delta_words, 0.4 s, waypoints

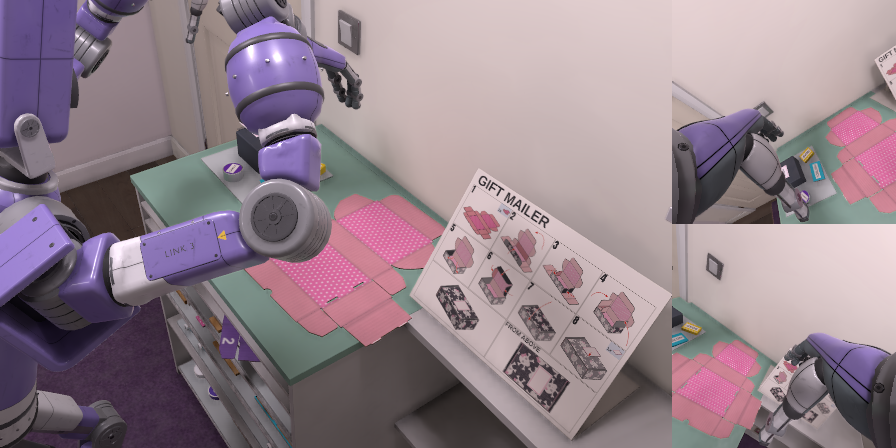R -29 535 932, 0 100 0, 80 0 61, 96, tips 15 -12 123, 21 106 124, 4 106 125, -13 107 122. L -226 549 1253, 0 100 0, -80 0 -61, 96, tips 15 12 123, 21 -106 124, 4 -106 125, -13 -107 122. Base. Camera 1817, 0 64 77, 100 -1 0

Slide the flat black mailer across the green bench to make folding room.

R right 0 tipaway 0 L up 1 tipaway 0 B507465481
